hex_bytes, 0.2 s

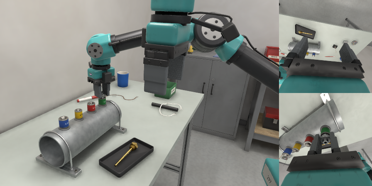R -139 306 793, 0 100 0, 73 0 69, 26. L 55 117 389, 0 100 0, -44 0 -90, 94. Camera 1305, 1 35 94, 100 -4 0

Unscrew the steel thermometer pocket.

8027FE7FC7F27EB372C7F800800800800800800000
